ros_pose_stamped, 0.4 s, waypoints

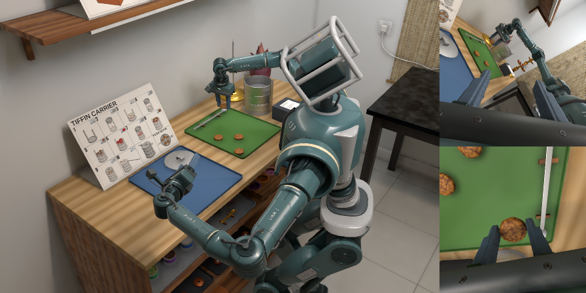R 509 -439 111, -2 -12 -99, 97 -24 1, 41. L 429 194 246, 3 -100 0, -70 -2 71, 68. Base. Camera -11 1172 1050, 26 -78 -57, -95 -30 -3
right_pose: {position: {x: 0.5090, y: -0.4388, z: 0.1111}, orientation: {x: 0.785, y: 0.616, z: -0.047, w: 0.041}}
right_gripper: {position: 0.0408}
left_pose: {position: {x: 0.4294, y: 0.1939, z: 0.2455}, orientation: {x: 0.657, y: -0.259, z: 0.278, w: 0.651}}
left_gripper: {position: 0.0676}
base: {forward: 0.0000, left: 0.0000, turn_left: 0.000}

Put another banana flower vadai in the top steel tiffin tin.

right_pose: {position: {x: 0.4418, y: -0.5257, z: 0.1727}, orientation: {x: 0.901, y: 0.430, z: -0.052, w: 0.022}}
right_gripper: {position: 0.0395}
left_pose: {position: {x: 0.4294, y: 0.1938, z: 0.2455}, orientation: {x: 0.657, y: -0.259, z: 0.278, w: 0.651}}
